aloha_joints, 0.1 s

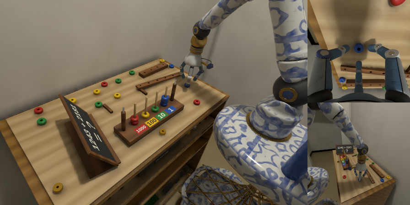R joints 3 28 -7 115 6 38 -73, 468 -61 56, 0 0 -100, 50 86 0, 51, tips 0 -33 146, 29 17 147, -29 17 146. Torso joints 499. Base. Camera 54 682 570, 49 -58 -64, -70 -70 10
[0.045, 0.481, -0.126, 2.007, 0.101, 0.662, -1.281, 0.36, 0.000, -0.033, 0.146, 0.029, 0.017, 0.147, -0.029, 0.017, 0.146, 0.499, 0.000, 0.000, 0.000]

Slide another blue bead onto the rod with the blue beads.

[0.046, 0.489, -0.125, 2.008, 0.102, 0.653, -1.281, 0.35, 0.000, -0.032, 0.146, 0.028, 0.016, 0.147, -0.027, 0.016, 0.146, 0.499, 0.000, 0.000, 0.000]
